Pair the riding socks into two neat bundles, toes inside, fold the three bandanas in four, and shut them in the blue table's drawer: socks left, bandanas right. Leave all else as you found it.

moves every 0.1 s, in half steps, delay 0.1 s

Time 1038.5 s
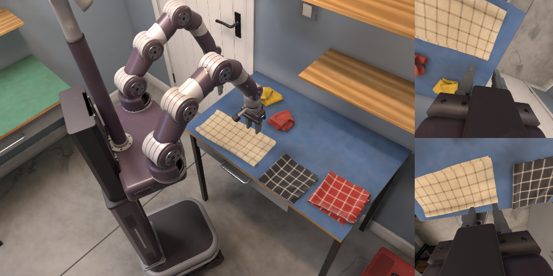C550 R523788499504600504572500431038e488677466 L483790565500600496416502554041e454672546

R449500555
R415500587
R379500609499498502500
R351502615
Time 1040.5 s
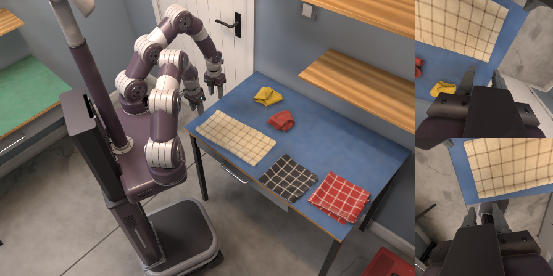C550 R460798538504600503573499432038e451690490 L483798565500600496416502554041e455681546

R499530497e500534500 L499530497e500534500
R500532496e500536500 L499532497e502536501
R499530497e500534500 L499530497e500534500
R498530499e500534500 L498530499e500534500
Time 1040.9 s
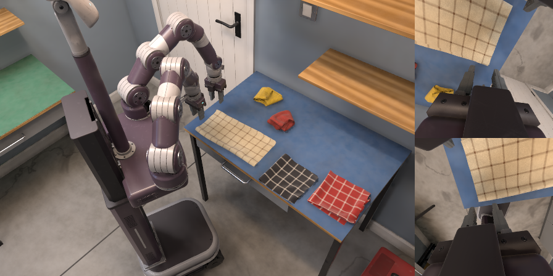C550 R460805538504600503573499432038e451697490 L483806565500600496416502554041e455688546

R499532497e500534500 L498532499e500536500
R499534497e502536501 L499534497e502538501
R499530497e500534500 L499530497e500534500
R499518497e500526496 L499518497e496526495
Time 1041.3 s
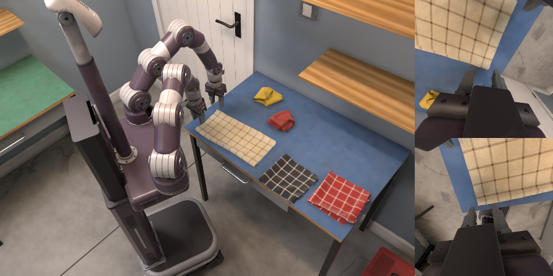C550 R460813538504600503573499432038e451704490 L483813565500600496416502554041e455696546

hold
hold
hold
hold
